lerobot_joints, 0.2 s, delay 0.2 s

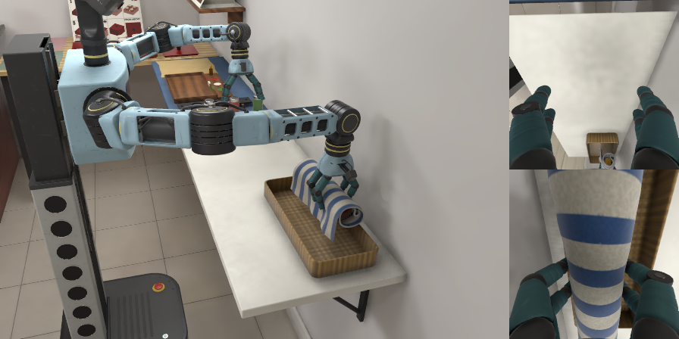R joints 104 46 -111 60 -76 85 11, 584 -379 98, 0 0 -100, -100 -2 0, 48, tips 19 -30 130, 19 35 131, -19 35 131, -19 -29 131. L joints 96 54 -86 93 -75 89 40, 506 217 152, 0 -26 -97, 100 -1 0, 112, tips 19 66 131, 19 -66 131, -19 -66 131, -19 66 131. Torso joints 631. Base. Camera 131 -1238 730, 24 83 -50, 96 -27 1
{"right_j1.pos": 103.8, "right_j2.pos": 45.8, "right_j3.pos": -111.2, "right_j4.pos": 60.0, "right_j5.pos": -76.3, "right_j6.pos": 84.9, "right_j7.pos": 10.8, "right_grip.pos": 43, "right_thumb_x.pos": 18.9, "right_thumb_y.pos": -29.7, "right_thumb_z.pos": 130.4, "right_index_x.pos": 18.6, "right_index_y.pos": 34.6, "right_index_z.pos": 130.6, "right_middle_x.pos": -18.6, "right_middle_y.pos": 35.4, "right_middle_z.pos": 131.0, "right_ring_x.pos": -18.6, "right_ring_y.pos": -29.5, "right_ring_z.pos": 130.7, "left_j1.pos": 95.6, "left_j2.pos": 54.4, "left_j3.pos": -85.6, "left_j4.pos": 93.3, "left_j5.pos": -74.8, "left_j6.pos": 89.1, "left_j7.pos": 39.7, "left_grip.pos": 100, "left_thumb_x.pos": 18.7, "left_thumb_y.pos": 66.0, "left_thumb_z.pos": 131.4, "left_index_x.pos": 18.6, "left_index_y.pos": -66.3, "left_index_z.pos": 131.0, "left_middle_x.pos": -18.6, "left_middle_y.pos": -65.9, "left_middle_z.pos": 131.1, "left_ring_x.pos": -18.6, "left_ring_y.pos": 66.4, "left_ring_z.pos": 131.1, "t1.pos": 630.6, "forward.pos": 0.0, "left.pos": 0.0, "turn_left.pos": 0.0}

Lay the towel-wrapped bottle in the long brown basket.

{"right_j1.pos": 104.0, "right_j2.pos": 45.8, "right_j3.pos": -111.1, "right_j4.pos": 60.0, "right_j5.pos": -76.1, "right_j6.pos": 85.2, "right_j7.pos": 10.7, "right_grip.pos": 30, "right_thumb_x.pos": 18.9, "right_thumb_y.pos": -7.7, "right_thumb_z.pos": 124.1, "right_index_x.pos": 18.6, "right_index_y.pos": 0.7, "right_index_z.pos": 120.2, "right_middle_x.pos": -18.6, "right_middle_y.pos": -0.4, "right_middle_z.pos": 120.0, "right_ring_x.pos": -18.6, "right_ring_y.pos": 1.8, "right_ring_z.pos": 119.5, "left_j1.pos": 95.6, "left_j2.pos": 54.6, "left_j3.pos": -85.5, "left_j4.pos": 93.4, "left_j5.pos": -74.8, "left_j6.pos": 89.2, "left_j7.pos": 39.7, "left_grip.pos": 100, "left_thumb_x.pos": 18.7, "left_thumb_y.pos": 65.9, "left_thumb_z.pos": 131.4, "left_index_x.pos": 18.6, "left_index_y.pos": -66.2, "left_index_z.pos": 131.1, "left_middle_x.pos": -18.6, "left_middle_y.pos": -66.5, "left_middle_z.pos": 131.2, "left_ring_x.pos": -18.6, "left_ring_y.pos": 66.3, "left_ring_z.pos": 131.2, "t1.pos": 630.8, "forward.pos": -0.1, "left.pos": -0.1, "turn_left.pos": 0.0}
